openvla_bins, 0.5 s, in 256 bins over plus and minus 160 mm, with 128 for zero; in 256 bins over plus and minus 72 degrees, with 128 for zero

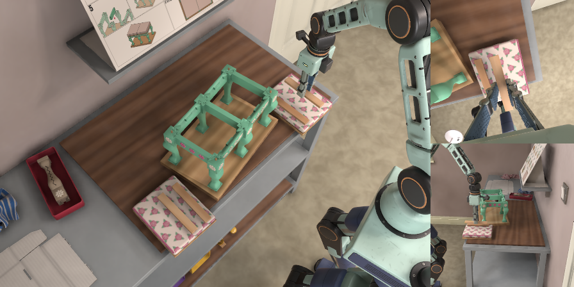R 289 -176 1367, -2 51 86, 72 -59 37, 22. Base. Camera 1966, 2 -52 -85

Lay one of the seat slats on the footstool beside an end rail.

106 90 53 134 126 121 0 128 128 128
